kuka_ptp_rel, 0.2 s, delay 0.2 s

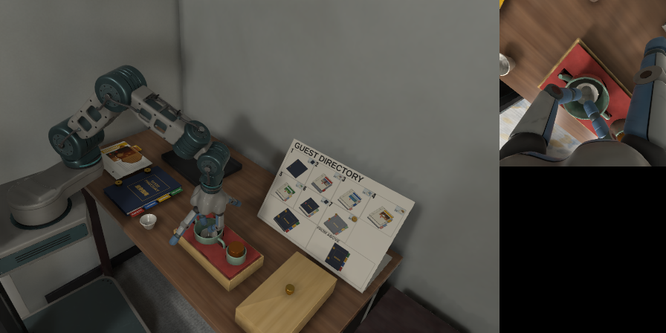R joints -20 82 37 90 -6 59 30, 429 -296 866, 0 11 -99, 4 -99 -11, 12, tips 0 -15 157, 123 0 139, 0 16 157, -124 0 138. Torso joints 568. Base. Camera -27 -922 1651, 57 58 -59, 75 -66 7

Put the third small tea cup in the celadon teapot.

PTP_REL {A1 0.13, A2 -0.12, A3 -0.90, A4 -0.11, A5 -0.19, A6 1.00, A7 0.21}
GRIP(12.2)
